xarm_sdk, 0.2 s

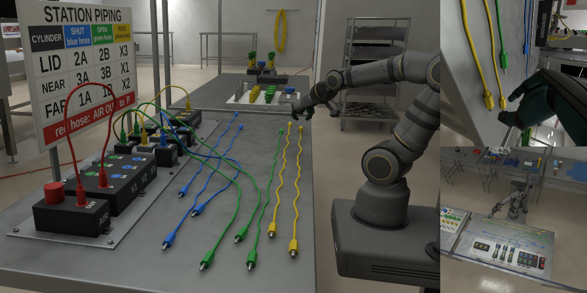R 280 -286 42, -4 -69 -72, 100 0 -5, 11, tips 13 23 104, 13 56 105, 5 36 62. Base. Camera 293 1011 357, 19 -93 -31, -98 -20 0
arm.set_servo_cartesian([280.3, -286.4, 41.6, -176.2, 43.7, 92.5])
arm.set_gripper_position(115)
arm.move_thumb(13.0, 22.6, 104.5)
arm.move_index(13.1, 56.0, 105.4)
arm.move_middle(5.3, 36.3, 62.2)
base.move(0.0, 0.0, 0.0)

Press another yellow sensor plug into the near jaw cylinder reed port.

arm.set_servo_cartesian([282.3, -286.4, 14.9, -175.7, 44.3, 92.9])
arm.move_thumb(12.7, 22.4, 105.1)
arm.move_index(13.0, 55.8, 105.4)
arm.move_middle(5.2, 36.4, 61.8)
base.move(0.0, 0.2, 0.0)
